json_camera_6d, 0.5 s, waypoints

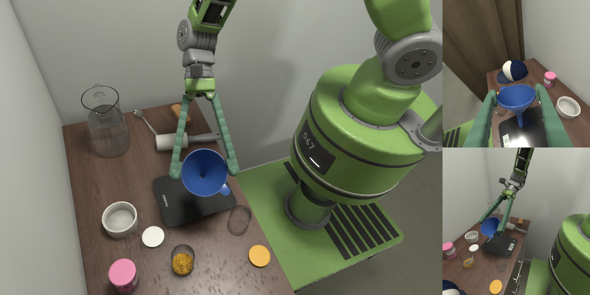R -40 57 739, 6 100 0, -99 5 -14, 114. Camera 836, 11 -62 -78
{"arm": {"position": [-0.040, 0.057, 0.739], "rotation": [0.142, -0.007, -0.990, -0.988, 0.055, -0.142], "gripper": 0.114}}

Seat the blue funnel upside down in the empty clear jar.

{"arm": {"position": [0.066, 0.078, 0.717], "rotation": [0.096, -0.448, -0.889, -0.987, -0.157, -0.028], "gripper": 0.110}}
